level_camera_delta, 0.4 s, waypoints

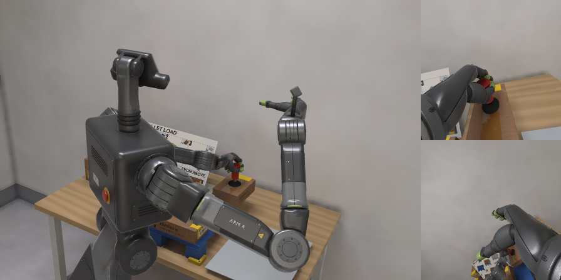R 233 441 1279, -48 3 88, 88 2 48, 96, tips 15 -12 123, 21 106 124, 4 106 125, -13 107 122, -28 104 102. L 167 889 1639, 56 81 18, -27 39 -88, 0, tips 22 -56 116, 23 -65 123, 6 -70 124, -10 -29 84, -18 -32 68. Base. Camera 1832, 2 41 91, 100 -5 0

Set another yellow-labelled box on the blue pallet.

R500500500500500500500t500500500 L444495424501498501500t493477482i498517495m499516493r499496507l499500500 B500500500
